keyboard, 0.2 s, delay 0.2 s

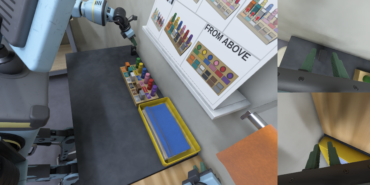R 281 574 128, 41 61 68, -66 71 -24, 20. L 13 540 901, 44 87 21, 45 -1 -89, 37. Base. Camera 1440, 7 77 64, 100 -9 0

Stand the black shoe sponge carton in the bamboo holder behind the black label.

L> f9 s1
